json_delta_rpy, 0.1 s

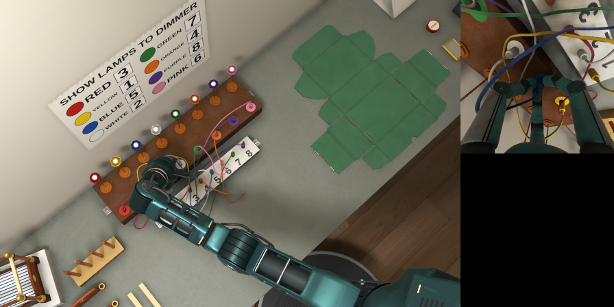R 688 -149 852, 21 -14 -97, 10 99 -12, 11, tips 0 -11 151, 17 10 153, -9 5 151. Base. Camera 352 89 2211, 13 -27 -96, -91 -41 0

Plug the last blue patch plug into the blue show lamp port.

{"arm": {"grip": 0.15, "thumb": {"thumb_x": 0.0, "thumb_y": -1.1, "thumb_z": -0.3}}}
